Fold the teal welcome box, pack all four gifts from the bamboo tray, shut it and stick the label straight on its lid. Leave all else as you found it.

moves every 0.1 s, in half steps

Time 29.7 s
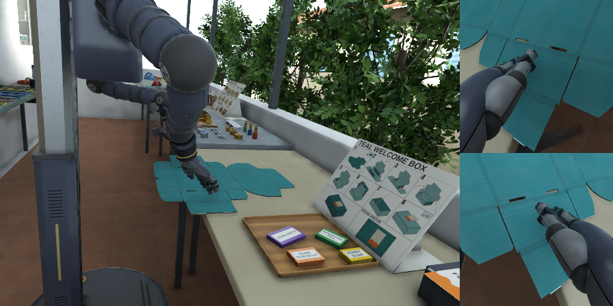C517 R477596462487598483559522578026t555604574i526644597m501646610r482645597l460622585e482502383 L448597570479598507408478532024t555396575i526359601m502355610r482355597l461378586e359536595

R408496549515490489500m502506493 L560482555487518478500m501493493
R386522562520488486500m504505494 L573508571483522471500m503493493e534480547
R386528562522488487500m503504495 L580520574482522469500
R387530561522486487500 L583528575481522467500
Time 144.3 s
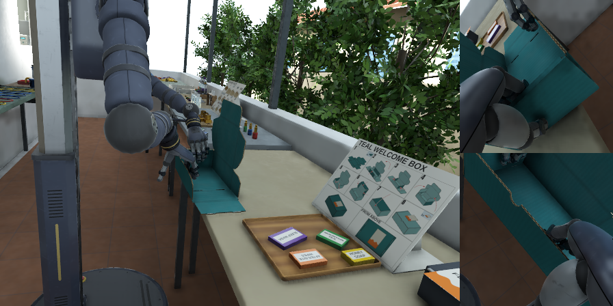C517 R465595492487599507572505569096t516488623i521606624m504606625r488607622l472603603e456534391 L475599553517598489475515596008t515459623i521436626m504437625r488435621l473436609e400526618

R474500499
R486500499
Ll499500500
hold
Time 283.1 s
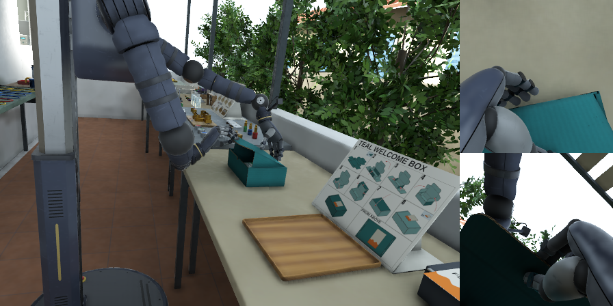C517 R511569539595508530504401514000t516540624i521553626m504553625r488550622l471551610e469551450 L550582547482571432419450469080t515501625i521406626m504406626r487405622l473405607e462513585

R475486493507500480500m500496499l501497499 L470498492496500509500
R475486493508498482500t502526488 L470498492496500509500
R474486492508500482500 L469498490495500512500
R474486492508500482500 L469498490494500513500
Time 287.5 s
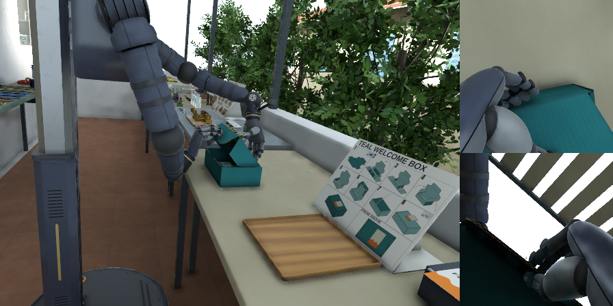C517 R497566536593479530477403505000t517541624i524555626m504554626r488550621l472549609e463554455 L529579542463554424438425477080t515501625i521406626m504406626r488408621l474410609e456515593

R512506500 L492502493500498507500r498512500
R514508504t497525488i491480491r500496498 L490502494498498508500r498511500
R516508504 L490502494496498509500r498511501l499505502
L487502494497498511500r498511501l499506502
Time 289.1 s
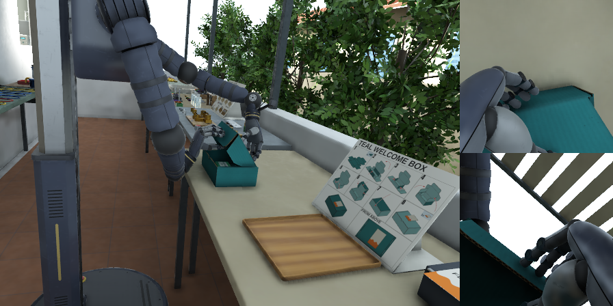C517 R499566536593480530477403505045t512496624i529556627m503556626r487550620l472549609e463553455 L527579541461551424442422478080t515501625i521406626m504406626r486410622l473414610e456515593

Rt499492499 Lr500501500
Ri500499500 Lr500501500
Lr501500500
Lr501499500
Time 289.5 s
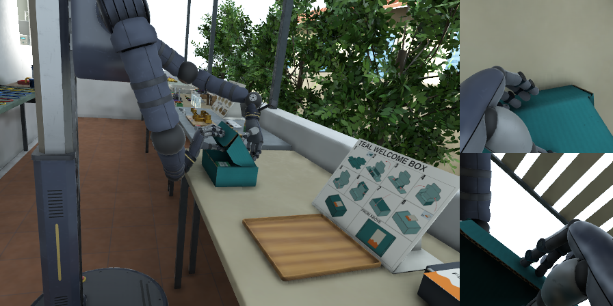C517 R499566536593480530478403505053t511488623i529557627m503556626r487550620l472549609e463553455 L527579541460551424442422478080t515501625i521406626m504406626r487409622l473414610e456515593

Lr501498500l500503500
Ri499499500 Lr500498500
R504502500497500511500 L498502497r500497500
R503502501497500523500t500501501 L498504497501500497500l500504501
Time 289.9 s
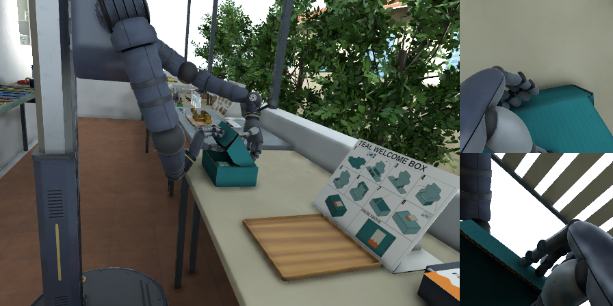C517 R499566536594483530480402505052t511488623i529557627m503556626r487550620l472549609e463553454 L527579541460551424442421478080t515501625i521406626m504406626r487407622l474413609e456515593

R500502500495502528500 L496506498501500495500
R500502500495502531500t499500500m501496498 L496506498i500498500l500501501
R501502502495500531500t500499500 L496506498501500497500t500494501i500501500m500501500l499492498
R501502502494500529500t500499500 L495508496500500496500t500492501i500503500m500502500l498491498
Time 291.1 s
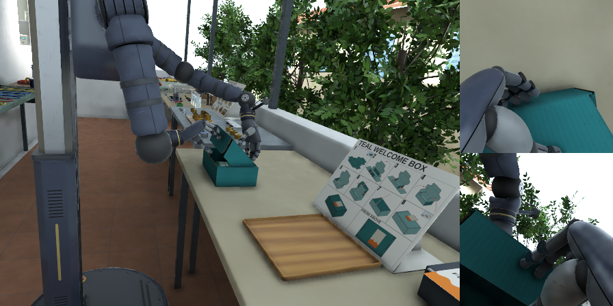C517 R494570535587541528537409518051t511488623i528556627m504554625r487550620l472549609e457555439 L525581540467560427432432475072t517495625i521409626m504407626r488404622l473406607e451516599

R495528496494500510500 L492506498507500484500t498503500
R498528497 L494504497506500483500
R496530498i500501500 L492506498504500484500t499502499i500499500
R496530498i500501500 L492504498505498485500t499499500i500501500
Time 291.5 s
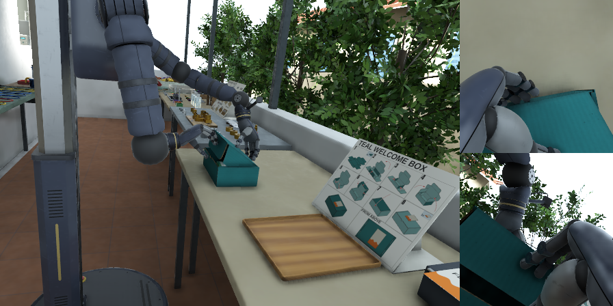C517 R492575534585544527540411520051t511488623i528555627m504554625r487550620l472549609e455556439 L524581540475567430424442472076t516498625i521407626m504407626r488403622l474405607e447516603

R499522498 L495504499504498491500t499496500i500502500m500501500
Lt499498500i500501500l498500500
Ri501502501 L500502500500500500500t499500500m500500499
Ri501502501 Lt499502500i500499500m500499500r499500500
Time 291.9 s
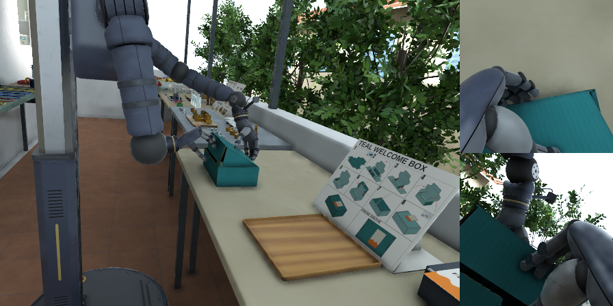C517 R491577534585545527540411520050t511488623i527554627m504554625r487550620l472549609e454556439 L524582540478569431421446471074t516496625i521408626m504407625r488403622l474405607e446516604

Ri500501500
Lt499502499i500498499
R507506500500502500500 L499502498500500500500i500499500
R507510500i501502501 L497504499
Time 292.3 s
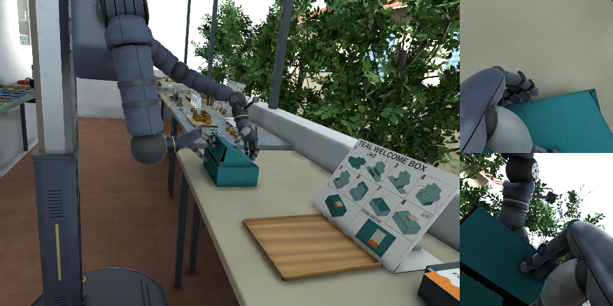C517 R491577534586544527540410519049t511488623i526551626m504554625r487550620l472549609e454556439 L524582540478569431421446471077t515498624i521407625m504406626r487402622l474405607e446516604

R507516500499504498500 L496504498501502497500
R507518500501504497500 L496504498t500502500i500499500r500503500
R505518501501502497500 L495504499501500495500
R504518500501500497500 L494506497502498492500t500502500r500504500
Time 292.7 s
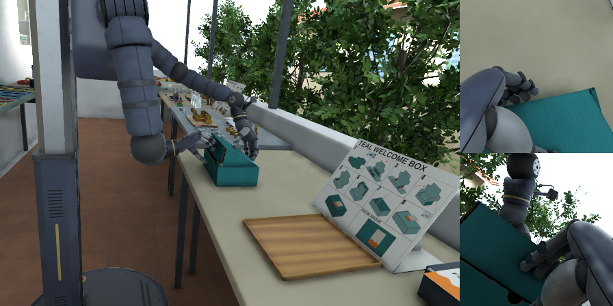C517 R491580534587542526538409518049t511488623i527552626m504554625r487550620l472549609e453557441 L523582540480571432419449472079t515500624i521406626m504406626r487403621l474405607e445517605

R502520499500500496500 L494506497504498491500t500502500l497499500
R502520499500500496500 L494506497504500491500
R502520499501500495500 L494508497503500489500t499501500r500503500
R500518500 L494508497503498489500r501504500
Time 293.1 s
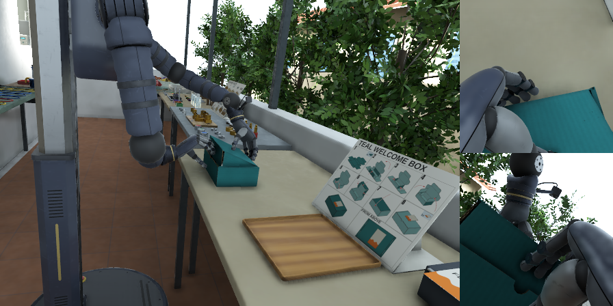C517 R491584534589538527534408517050t511488623i527552626m504554625r487550620l472549609e453557443 L523583539486574434415457470081t516502624i521406626m504406626r487404621l472403606e443517606

R502514499501502497500 L495506499502498492500
hold
Lt498500500r500503501
Lt498500500l498502501
R504502500 Lt498499500
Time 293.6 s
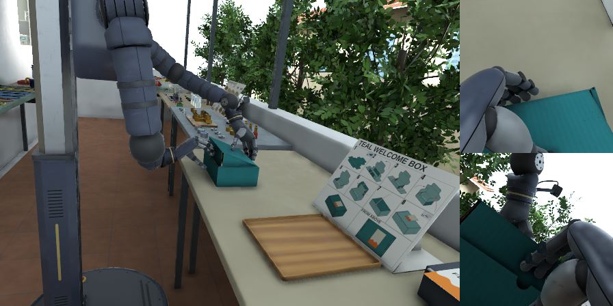C517 R490585534589537527533407517049t511488623i527552626m504554625r487550620l472549609e452557444 L523583539488575435414459470081t516501624i521406626m504406626r488405622l472403606e441518607

R496500498
R483500494
R474498492 Lt497499500r500504500
R472496491
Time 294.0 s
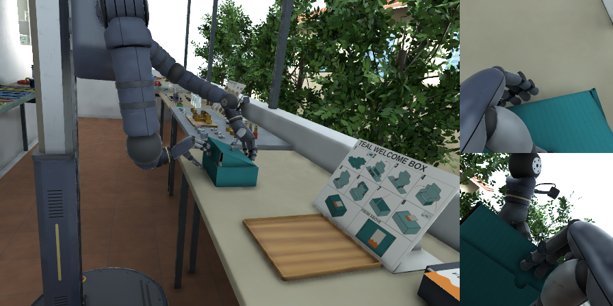C517 R486584533589537526534407517050t511488623i527553627m504554625r487550620l472549609e450557443 L522583539488575434414459470081t515502624i521406626m504406626r488407622l471405607e441518607

R472488484t499499500 L501504502503500494500r500501500l500501500
R472478475 L502506503506502487500t498498500l501500500e494500506
R473472469e502498464 L500510504507502484500r500498500
R476470467 L500510504506502483500t496495501l501499500
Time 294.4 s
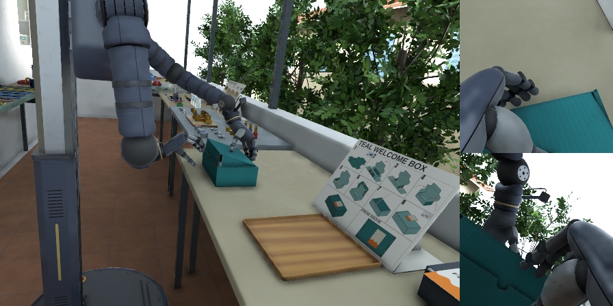C517 R480580527589537526534407517051t511488622i527554627m504554625r487550620l472549609e449557438 L523584540493577437411467469083t517504624i521406626m504406626r488407622l472404607e440518608

R487478478t499499500 L500512504505502481500r500498500
L499512503507500480500t495493501
L499512503508500482500t495493500
L499512503508500482500t495493500
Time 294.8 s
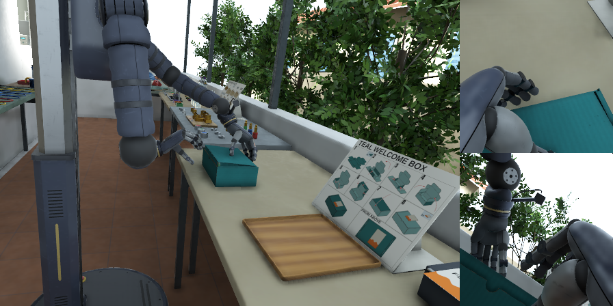C517 R479578525589537526534407517051t510487622i527554627m504554625r487550620l472549609e449557435 L522586540502580440408478469081t516502625i521406626m504406626r488406622l472406607e436522608

L500512500507500480500t496494500
L498512501505500481500t496494500
L501508502504500486500
L501508502
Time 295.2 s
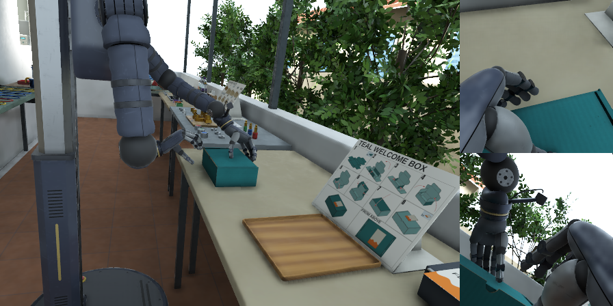C517 R479578525589537526534407517052t510487622i527554627m504554625r487550620l472549609e449557435 L522587540511581443406490468081t515501624i521406626m504406626r488406622l472406607e432526607

hold
hold
hold
L500500500503498501500
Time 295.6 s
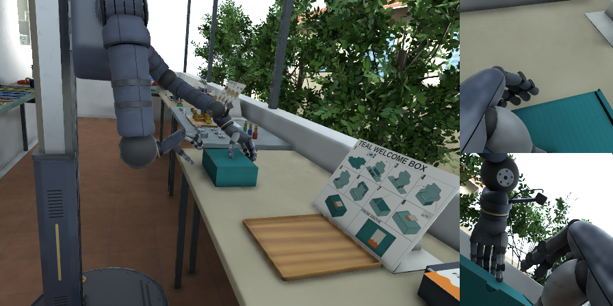C517 R479578525589537526534407517052t510487622i527554627m504554625r487550620l472549609e449557435 L522587540511581443406490468080t515501624i521406626m504406626r488406622l472406607e432526607

L497492499500498504500t496493501e505490504
L500484500499498505500e507486508
L500482500t501501500e505486509
L500486500t503504500e503492505
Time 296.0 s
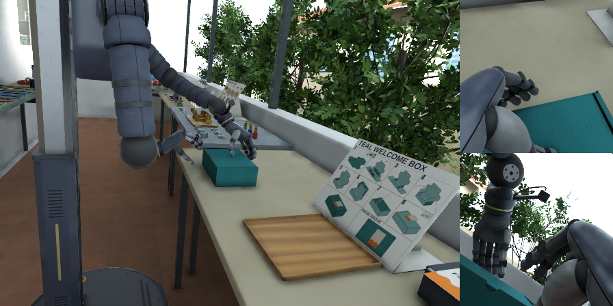C517 R479578525589537526534407517052t510487622i527554627m504554625r487550620l472549609e449557435 L522584540509581442407486467075t512496625i521406626m504406626r488406622l472406607e433523609

L500494500500500500500t503505500
hold
R500500500 L500500500
R502494496t505510502i498505501m500513500r500514502l499508501 L498494501t501498500i500503500m500504500r500503500l500504502
R523470475499500503500t505518502i494513499r500517502l500520500 L499464505t500490500i500511500m500512500r500511500l500512502
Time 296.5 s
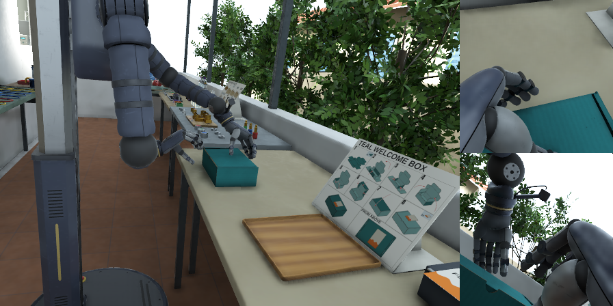C517 R479577525589537526534407517051t511490623i527555627m504557625r487554621l472551609e449557434 L522583540508581442407486467078t515500625i521407626m504407626r488406622l472407608e433523609

R546444452501500506500 L495432512i500511500m500512500r500511500
R558430441501500506500t502512500 L483418535504508500500t500491500i500510500m500512500r500511500l500512500
R561426437503502505500t501514500 L467418558510518497500t500491500i500511500m500512500r500512500l500511500
R560428440503502505500t500519500e543462431 L454420580513526495500t500491500i500511500m500513500r500512500l500511500
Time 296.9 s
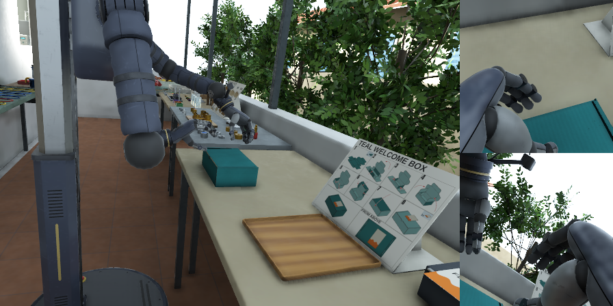C517 R491564513587541526538409516042t515509624i521566626m504567625r487567622l472569609e457551419 L518568547506583445405489472051t515488625i521421626m504424626r488422622l473424609e429513618

R556428442503502505500t500517500e544458435 L443426593515528494500t500491500i500513500m500513500r500512500l500511500
R556428442500502504500t500510499i500496499m500498499e539454436 L442428599515530494500t500490500i500513500m500513500r500513500l500511500
R558428441501502506500t500503500i499500500m500501500e535448436 L442430599515532494500t500488500m500506500r500508500l500505500
R559428438503502505500t500506499i500498499m500499500e534442439 L443428598515532494500t500487499i500507499m500504499r500506500l500504500
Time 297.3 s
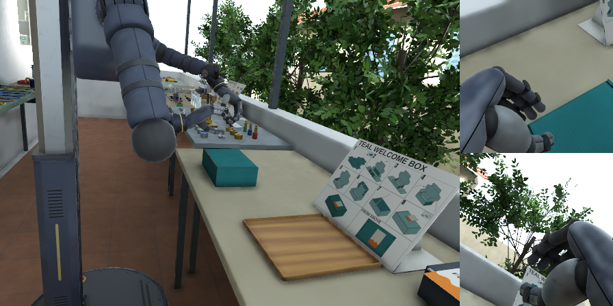C517 R503549501585545526543411515025t515525624i521564625m504566625r487567622l472569609e465541405 L506552568500589454400496492023t515475625i521437626m504439626r488437622l473437609e414495630

R555432443502502503500t501515496i500494498m500497499 L443428598516530495500t501495499i500505499m500503499
R533458465501502502500t500500501i500502500m500501500 L442428596516530495500t502487495i500510497m500506498
R510484490 L446434591513530495500t500499500i500501500m500501500
Rt499493502m500502501 L465458560507520496500t501489497i500503499m500501499
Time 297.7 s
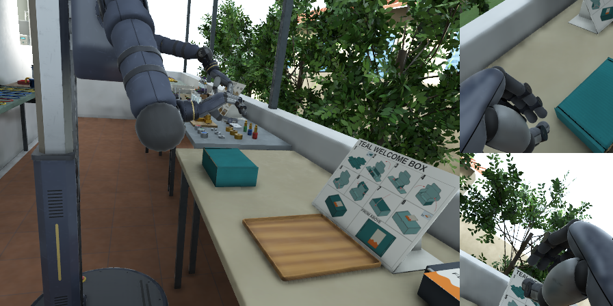C517 R510539493585547525545412513021t515529624i521565625m504567625r487567622l472569609e469533397 L494538588495594465401500513004t516463622i521445624m504443624r488440622l473438609e397485634

L486484524t501482493i499507497m500504498
Rt500499500 Lt499503501i500498501m500499501
Lt500500501i500501500m500500501
Lt499509504i501495502m500496502
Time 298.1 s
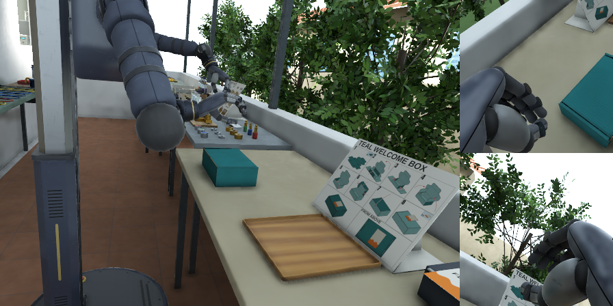C517 R510539493585547525545412513025t515527625i521567625m504567625r487567622l472569609e469533397 L492536591495594466401500517001t515460622i521445624m504443625r488440622l473438609e395484634

hold
Li500496501
R498502501 L500502500m500499500
L500502500
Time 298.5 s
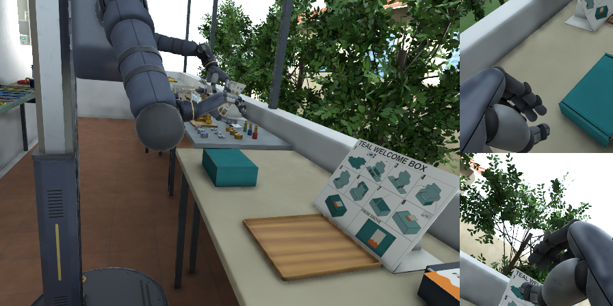C517 R510539493585547525545412513025t515527625i521567625m504567625r487567622l472569609e469533397 L492536591495594466401500517010t514465624i521441625m504441626r488440622l473438609e395484634

hold
hold
hold
B500500498
B500500494
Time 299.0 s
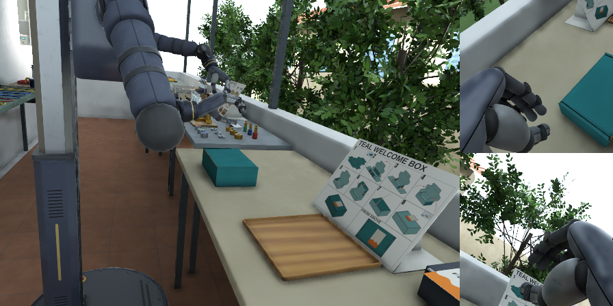C517 R510539493585547525545412513025t515527625i521567625m504567625r487567622l472569609e469533397 L492536591494594466401500517010t515465625i521441625m504441625r488440622l473438609e395484634

B500500487
B500500480
R501500497 B500500473
B500500467
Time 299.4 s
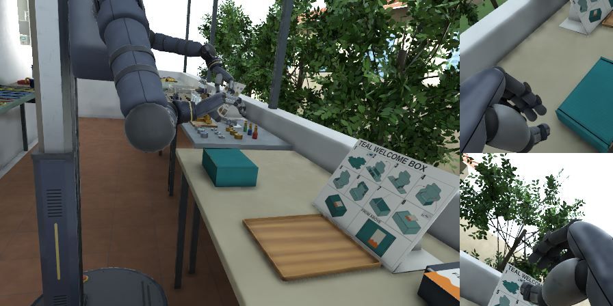C517 R510539487586547520545412511025t515527625i521567625m504567625r487567622l472569609e464533394 L497536586493594466402500522010t515465625i521441625m504441625r488440622l473438609e402484634

B500500461
L501500497 B500500456
B500500450
B500500445
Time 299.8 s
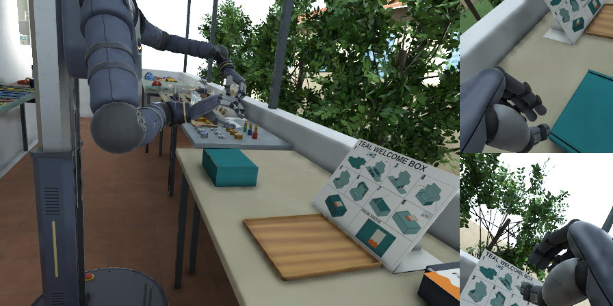C517 R509539475588547511546412506025t515527625i521567625m504567625r487567622l472569609e451533386 L507536575489594467405500533010t515465625i521441625m504441625r488440622l473438609e421484633

R499500498 B500500440
B500500435
R499500498 B500500430
L502498499 B500500427
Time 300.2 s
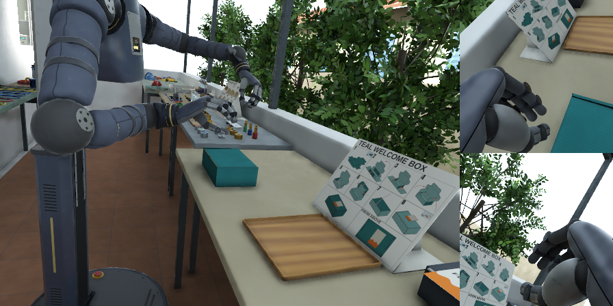C517 R502539452588547492546412496025t515527625i521567625m504567625r487567622l472569609e429533378 L522536550482594470414500552010t515465625i521441625m504441625r488440622l473438609e447484626

B500500424
B500500421
L499500498502500499500 B500500418
B500500416
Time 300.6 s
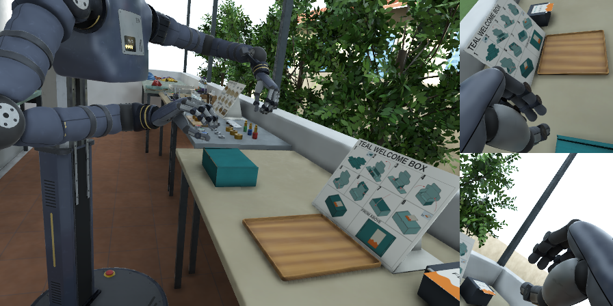C517 R490539429584547472544412485025t515527625i521567625m504567625r487567622l472569609e401533374 L532536520476594475429500570010t515465625i521441625m504441625r488440622l473438609e477484611

B501500414
B501500414
B500500413
B500500413
